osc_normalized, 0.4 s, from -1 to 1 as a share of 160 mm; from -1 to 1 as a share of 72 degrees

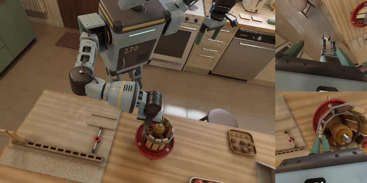R 526 -185 215, 1 -1 -100, 65 76 0, 9. L 351 251 495, 0 0 -100, 0 -100 0, 110. Base. Camera 799 -477 986, -49 36 -79, 50 86 9

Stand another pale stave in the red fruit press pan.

[0.000, 0.001, -0.004, 0.007, -0.001, 0.000, 0.45, 0.000, 0.000, 0.000, 0.000, 0.000, 0.000, -1.00, 0.000, 0.000, 0.000]
